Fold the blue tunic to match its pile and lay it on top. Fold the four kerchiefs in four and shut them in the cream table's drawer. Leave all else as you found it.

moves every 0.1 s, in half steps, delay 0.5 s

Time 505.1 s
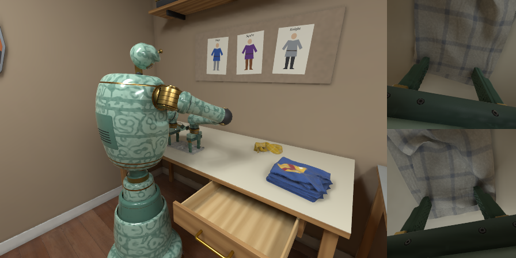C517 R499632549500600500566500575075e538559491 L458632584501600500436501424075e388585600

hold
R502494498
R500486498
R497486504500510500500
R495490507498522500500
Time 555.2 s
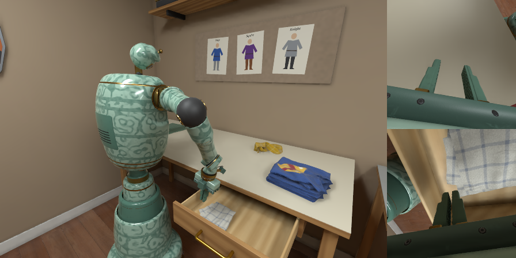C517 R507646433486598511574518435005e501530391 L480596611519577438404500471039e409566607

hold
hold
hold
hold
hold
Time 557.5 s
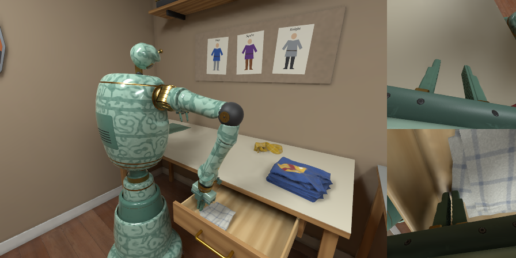C517 R504661437485598514573521435005e530539414 L480596611519576438404500471039e409566607

R498502500500500500507
R498502498
R499500496
R497500494
R495500491
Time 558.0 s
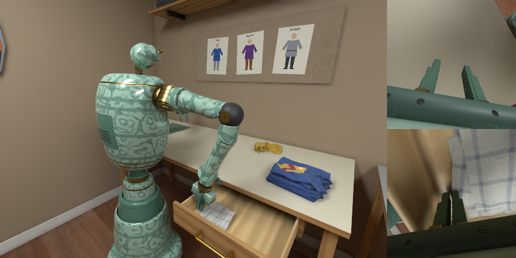C517 R504662437485598514573521435000e531540414 L480596611519576438404500471039e409566607

R493500489
R494502487
R494502487
R492500487
R494500487
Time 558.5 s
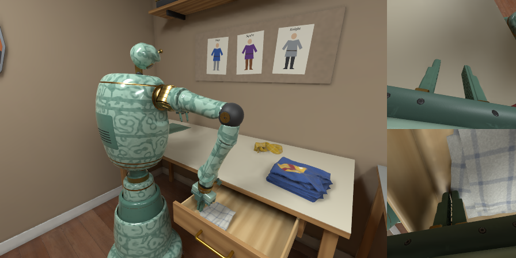C517 R504662437485598514573521435004e531540414 L480596611519576438404500471039e409566607

R494502485
R494502487
R495500491
R497500494
R497502495
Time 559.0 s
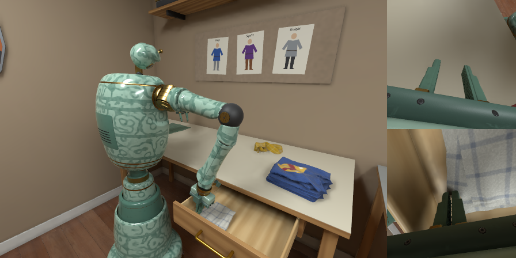C517 R502662433485598514573521435004e530540414 L480596611519576438404500471039e409566607

R498500498
hold
hold
R500486500
R500470500500500502511
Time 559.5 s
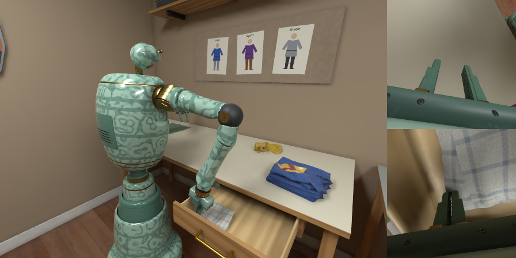C517 R501663431485598514573521435004e530540413 L480596611519576438404500471039e409566607

R502456498498500502500
R508444497496498499525e479442475 Le500500502
R515438496494498499500
R521436495492498501516
R523436495492500501500
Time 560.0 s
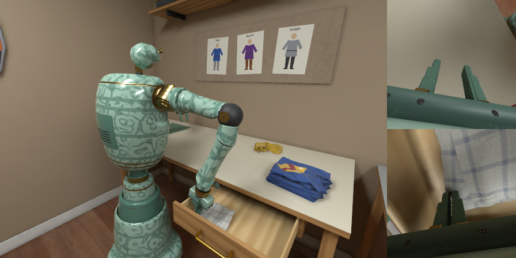C517 R501661430484598514573521435004e528537411 L480596611519576438404500471039e409566607

R521436493490500499515
R521436495490498499500
R519438495492498499508
R517448494494500499500
R513462496494500499500
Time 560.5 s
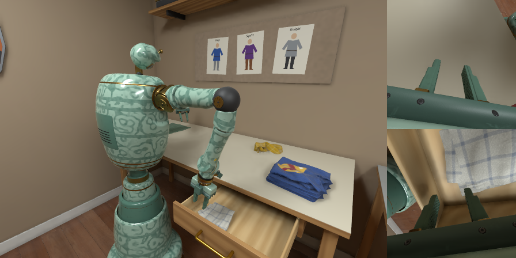C517 R504647429484598509574518435047e525523407 L480596611519576438404500471039e409566607

R506478497
R502492498
hold
hold
hold
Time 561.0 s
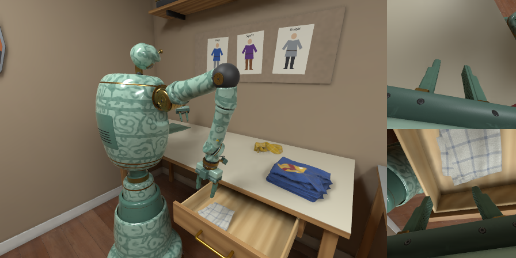C517 R510629428485599500574511434070e524503413 L480596611519576438404500471039e409566607

hold
hold
R498500498
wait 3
R514494514
R530490528501502496496e508488513
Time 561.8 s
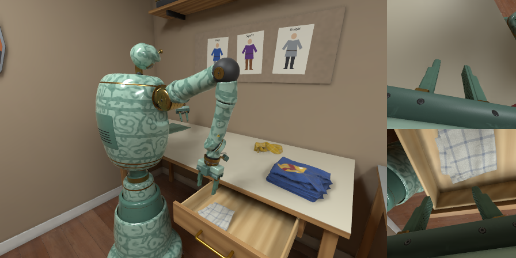C517 R511627428485599499575511434070e525502414 L480596611519576438404500471039e409566607

R547484541501506494500e506488515 L500500500
R561480553503506492494
R569478558503506492500
R569478558501506492497
R568478560501506490500
R564476562503508490500
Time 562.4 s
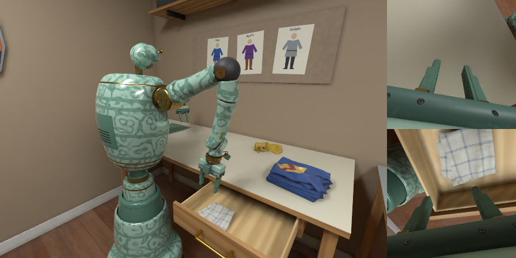C517 R515626432487599499574509433066e526500417 L480596611519576438404500471039e409566607

R560472563503508492500e503496508
R556470564503506492500
R551468568505506491500
R549464567505508491500
R547462571505508493500
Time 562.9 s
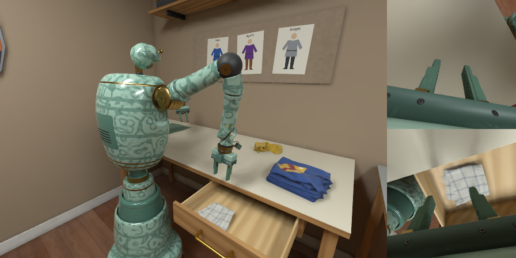C517 R531620446493600501571505430061e529497423 L480596611519576438404500471039e409566607

R545462571505506493500
R542464573505506493500
R542466573505508491500
R542468575505508491500
R542470577505508491500e518492545
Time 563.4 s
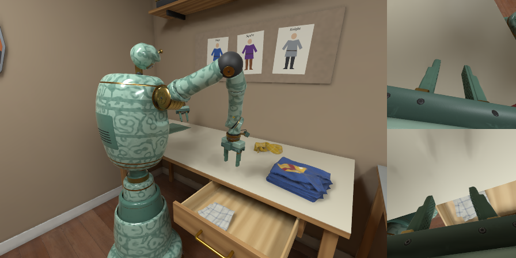C517 R546612464501600505566503425061e530496426 L480596611519576438404500471039e409566607

R539472578505510491500
R538472574505508491500
R532476561505506493500
R522484544505506495500
R511492522
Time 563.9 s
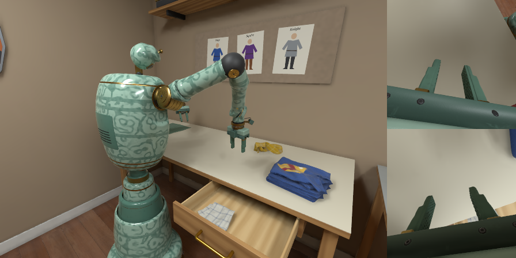C517 R558602485509599508561501421061e534496433 L480596611519577438404500471039e409566607

hold
hold
hold
B500497504
B501488514
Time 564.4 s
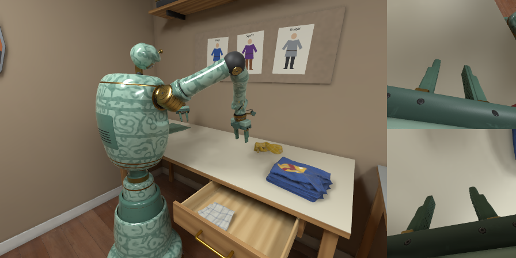C517 R567596503516598511555500416061e538494447 L480596611519576438404500471039e409566607

B502475527
B503464540
R505502497 B503456549
B504453552
B504454552
